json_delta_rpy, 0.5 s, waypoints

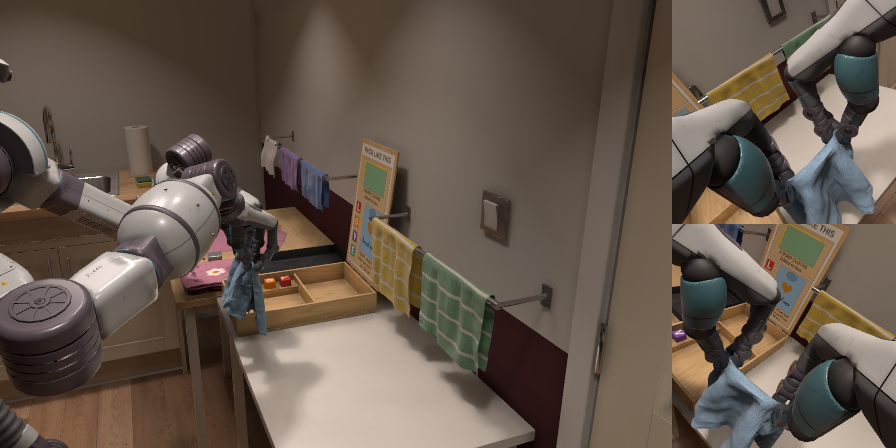R 658 -17 1070, -8 16 -98, 84 54 2, 0, tips 22 45 153, 29 64 155, 5 62 154. L 635 77 1072, 1 -17 -99, -99 13 -4, 0, tips 20 -44 154, 26 -65 155, 6 -64 154. Base. Camera 693 -1214 1543, 12 94 -31, 99 -13 -1

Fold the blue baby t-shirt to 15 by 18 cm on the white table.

{"right": {"position": {"x": 27.2, "y": 34.4, "z": 3.6}, "thumb": {"thumb_x": 3.2, "thumb_y": 27.8, "thumb_z": -11.1}, "index": {"index_x": -0.2, "index_y": -22.5, "index_z": -9.8}, "middle": {"middle_x": 1.1, "middle_y": -8.8, "middle_z": -4.8}}, "left": {"position": {"x": 27.3, "y": 34.6, "z": 3.8}, "thumb": {"thumb_x": 3.9, "thumb_y": -30.4, "thumb_z": -11.8}, "index": {"index_x": 2.5, "index_y": 22.7, "index_z": -9.7}, "middle": {"middle_x": 0.6, "middle_y": 9.7, "middle_z": -5.2}}, "base": {"forward": 0.3, "left": -0.2, "turn_left": 0.0}}
